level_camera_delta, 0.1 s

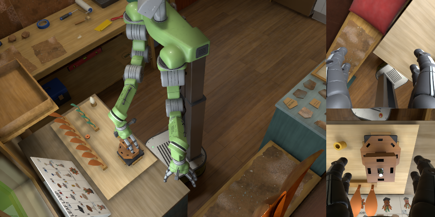R -291 1366 813, 1 100 1, 68 0 -73, 126, tips 18 -74 147, 18 74 146, -18 74 147, -18 -73 147. L 2 1351 570, 1 98 -20, -98 5 21, 126, tips 18 74 147, 18 -74 147, -18 -74 147, -18 74 147. Base. Camera 1540, -5 80 60, 100 6 0

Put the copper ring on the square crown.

R497478499500500500482t500512500i500487500m500488500r500512500 L500500500500500500500
